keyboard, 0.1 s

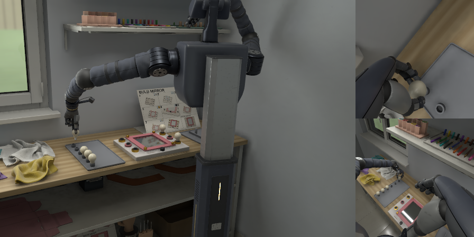R 101 45 1817, -26 87 -42, -85 0 52, 96, tips 15 -12 123, 21 106 124, 4 106 125, -13 107 122, -28 104 102. L -533 647 1852, 7 97 -23, 30 -24 -92, 29, tips 15 -24 124, 24 -68 125, 5 -69 125, -10 -40 63, -21 -40 57. Base. Camera 1503, 1 28 96, 100 -5 0

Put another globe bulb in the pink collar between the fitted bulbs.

L> d21 r2 w6 q3 x15 thumb -1 4 1 index 0 -2 1 middle 0 -2 1 little 1 -1 -1
